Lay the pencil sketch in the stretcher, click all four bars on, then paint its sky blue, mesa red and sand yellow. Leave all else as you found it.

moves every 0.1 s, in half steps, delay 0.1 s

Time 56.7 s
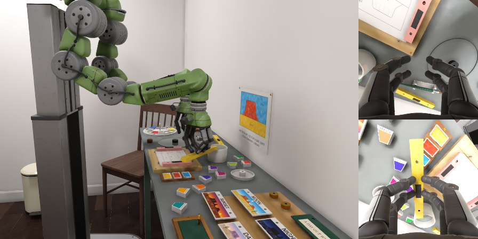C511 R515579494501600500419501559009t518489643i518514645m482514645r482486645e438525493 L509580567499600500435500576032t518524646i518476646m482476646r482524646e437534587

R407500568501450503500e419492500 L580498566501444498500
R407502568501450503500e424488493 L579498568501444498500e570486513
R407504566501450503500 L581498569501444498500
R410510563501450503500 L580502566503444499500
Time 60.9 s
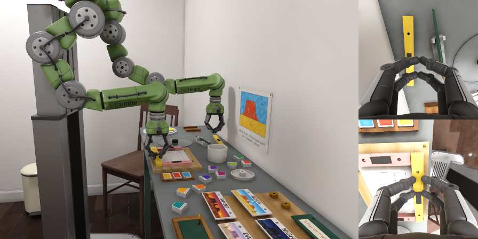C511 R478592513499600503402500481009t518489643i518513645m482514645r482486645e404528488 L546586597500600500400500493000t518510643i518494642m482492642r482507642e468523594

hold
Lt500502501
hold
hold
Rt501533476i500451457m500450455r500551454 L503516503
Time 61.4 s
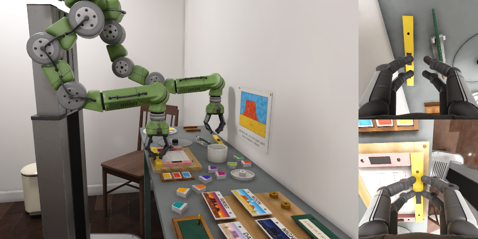C511 R478592513499600503402499481009t518488643i518513645m482513645r482486645e404528488 L546586597500600500400500493020t518518646i518482646m482483646r482517646e468523594

R496500500t501518490i500469481m500468480r500533479 L507530505
Rt501496501i500499499m500498498r500503498 L505536504
R497500503t501487503i500511502m500511501r500490501 L503534503
R494502521496500499500t501485504i500513502m500513502r500488501 L499526502
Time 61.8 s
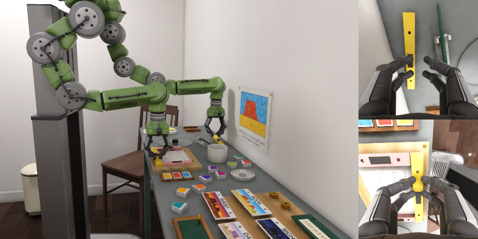C511 R478592513499600503402500481009t518488643i518513644m482513645r482486645e404528488 L547591598500600500400500493020t518518647i518482646m482483646r482517646e470523594

R493504542494498498500i500515503m500514503r500487502 L497518501
R493506547t500496501i500506501m500506501r500495501 L498508499
R494508540t500501500i500501500m500501500
R495506524500500500500
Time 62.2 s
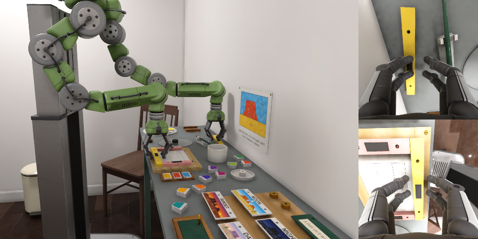C511 R477593519500600500402500480036t519474647i518526647m482526647r482474647e407529487 L547595598500600500400500493020t518518647i518482646m482483646r482517646e471524594

Rm500499500r500501500
Ri500499500 Lm500499501
Lm500498501
R498500499
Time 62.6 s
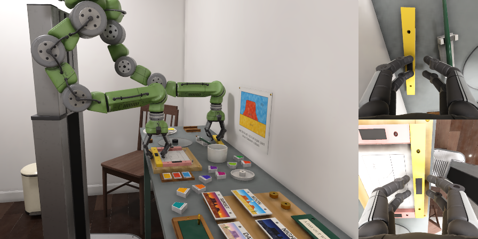C511 R476594522500600500402500480034t519475647i518525646m482525647r482475647e408530487 L547596598500600500400500493020t518518647i518482646m482483646r482517646e470524594

hold
L494500500
L487502500
L481502499
L475502499
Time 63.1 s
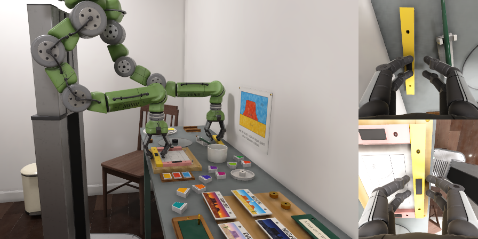C511 R476594522500600500402500480033t519475647i518525646m482525647r482475647e408530487 L547595598500600500400500493020t518518647i518482646m482481647r482517646e469524594

L475502499
L477502498
L484502498m500501500
L490502498
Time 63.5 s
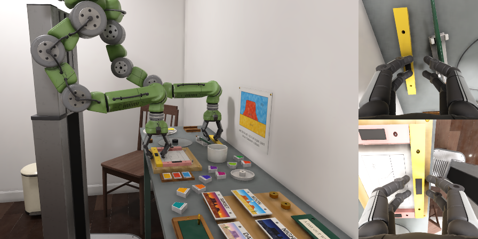C511 R476594522500600500402500480033t519475647i518525646m482525647r482475647e408530487 L542595598501600500400501493020t518518647i518482646m482480647r482517646e465527594

L494502500m500502500
hold
hold
Rt500505500i500495500m500495500r500505500 L502488501m500502499
L508474501
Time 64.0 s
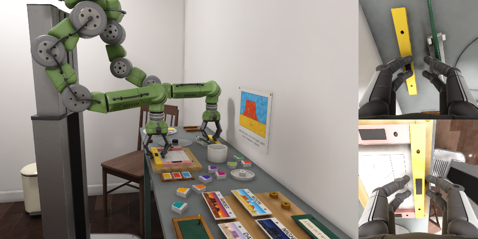C511 R476594522500600500402500480033t519475647i518525646m482525647r482475647e408530487 L541595598500600500400500493020t518518647i518482646m482481647r482517646e464527594

Rt500505500i500495500m500495500r500505500 L523474502m500501500
Rt500505500i500495500m500495500r500505500 L531488503
Rt500505500i500495500m500495500r500505500 L523498502
Rt500503500i500499500m500499500r500505500
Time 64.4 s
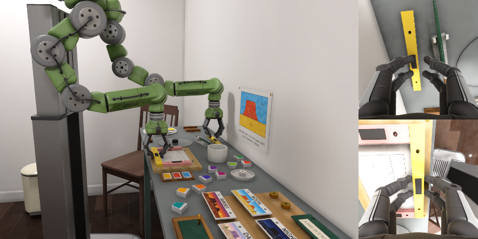C511 R476594522500600500402500480022t519481647i518520647m482520647r482481647e408530487 L545592598500600500400500493020t518518647i518482646m482482647r482517646e469524594

R498506499t500509496i500487495m500487495r500512495
R498514499t500527485i500461477m500461477r500537478 L498496499500500500500
R498522499t499541471i500445455m500445455r500552456
R498526499t499544466i500442446m500442446r500555448
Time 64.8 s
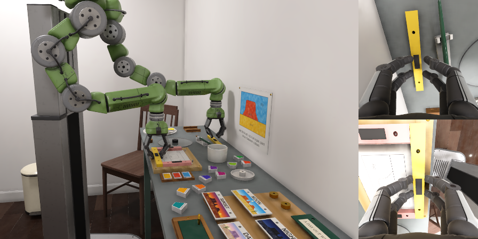C511 R476594522500600500402500480018t519484646i518518646m482518646r482484646e408530487 L547592598500600500400500493020t518518647i518482646m482482647r482517646e470523594

R496526499i500443448m500443448
R496522499i500443449m500443449r500553450
R498514499t500542468i500443450
R498504499
